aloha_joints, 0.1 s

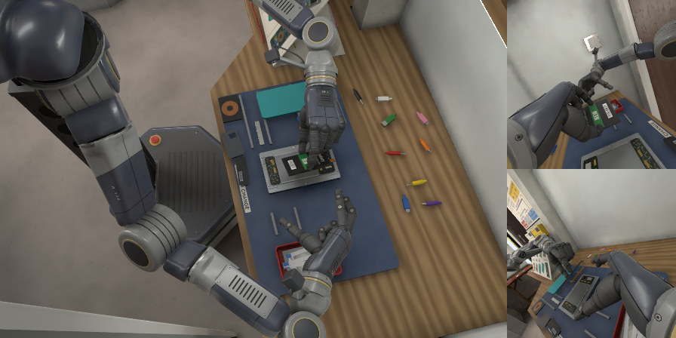R joints 68 45 -41 51 102 -105 -28, 436 -356 142, -27 87 -42, 93 35 12, 96, tips 15 -12 123, 24 105 124, 6 106 125, -10 41 65, -21 39 60. L joints -3 48 -59 61 107 -46 -58, 436 -242 139, -21 -60 -77, -14 80 -58, 30, tips 15 -16 124, 15 -77 126, 6 -45 63, -10 -43 56, -22 -42 51. Torso joints 647. Base. Camera 342 -577 920, -2 37 -93, 100 -5 -4
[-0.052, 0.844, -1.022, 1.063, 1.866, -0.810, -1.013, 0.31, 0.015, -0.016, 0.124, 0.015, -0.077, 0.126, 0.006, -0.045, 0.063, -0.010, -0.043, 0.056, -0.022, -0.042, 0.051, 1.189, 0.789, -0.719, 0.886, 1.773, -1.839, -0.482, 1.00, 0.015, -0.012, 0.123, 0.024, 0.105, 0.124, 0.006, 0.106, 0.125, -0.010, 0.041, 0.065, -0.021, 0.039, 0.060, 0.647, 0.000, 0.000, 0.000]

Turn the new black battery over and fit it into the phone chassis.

[-0.045, 0.935, -1.122, 1.074, 1.756, -0.827, -0.788, 0.15, 0.016, -0.037, 0.120, 0.017, -0.057, 0.122, 0.006, -0.045, 0.063, -0.010, -0.044, 0.056, -0.021, -0.042, 0.051, 1.220, 0.793, -0.742, 0.986, 1.695, -1.823, -0.536, 1.00, 0.015, -0.011, 0.123, 0.024, 0.105, 0.125, 0.006, 0.107, 0.125, -0.010, 0.041, 0.066, -0.021, 0.039, 0.060, 0.647, 0.000, 0.000, 0.000]
